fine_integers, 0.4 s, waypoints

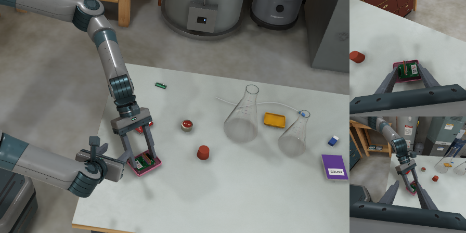R 759 -80 192, 0 83 -56, 100 0 0, 60. L 810 37 27, 47 -38 -79, -59 -81 4, 69. Camera 1098 -900 1369, -14 65 -75, 95 30 9
75858,-8018,19219,-16297,-16409,-8647,5962,80991,3736,2747,26408,-8394,8724,6874

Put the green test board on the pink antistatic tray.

75865,-8032,19209,-16298,-16408,-8645,5962,81109,3722,2727,26406,-8393,8713,8374
